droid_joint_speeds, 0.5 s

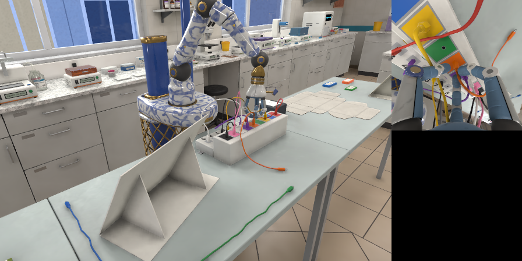R joints -9 24 16 117 -27 43 105, 456 105 144, 8 -18 -98, 47 -86 20, 14, tips 0 -22 141, 10 5 138, -10 6 138. Torso joints 582. Base. Camera 1106 -790 593, -70 58 -42, 66 75 -4

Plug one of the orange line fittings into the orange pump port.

[0.01, -0.23, 0.10, -0.12, 0.22, 0.34, -0.16, 0.52, 0.000, -0.016, 0.004, 0.000, 0.001, 0.002, -0.003, 0.001, 0.002, 0.000, 0.000, 0.000, 0.000]
